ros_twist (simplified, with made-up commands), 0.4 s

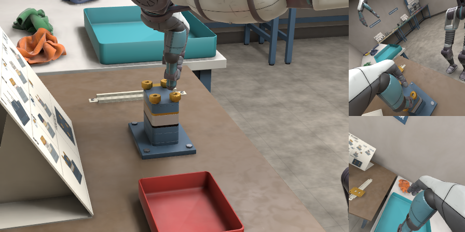R 545 -429 445, 0 0 -100, 100 0 0, 119, tips 21 -14 152, 30 130 154, 6 130 155. L 683 196 167, 1 0 -100, 28 96 0, 18, tips 21 -31 153, 23 -85 155, 9 -55 93. Camera 837 1342 585, -12 -91 -40, -99 13 1

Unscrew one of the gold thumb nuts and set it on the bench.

right_twist: {linear: {x: 0.000, y: 0.000, z: 0.000}, angular: {x: 0.00, y: 0.00, z: 0.00}}
right_gripper: {position: 0.119}
right_thumb: {thumb_x: 0.000, thumb_y: 0.000, thumb_z: 0.000}
right_index: {index_x: 0.000, index_y: 0.000, index_z: 0.000}
right_middle: {middle_x: 0.000, middle_y: 0.000, middle_z: 0.000}
left_twist: {linear: {x: -0.003, y: 0.002, z: -0.024}, angular: {x: -0.01, y: 0.01, z: -0.68}}
left_gripper: {position: 0.018}
left_thumb: {thumb_x: 0.000, thumb_y: 0.000, thumb_z: 0.000}
left_index: {index_x: 0.000, index_y: 0.000, index_z: 0.000}
left_middle: {middle_x: 0.000, middle_y: 0.000, middle_z: 0.000}
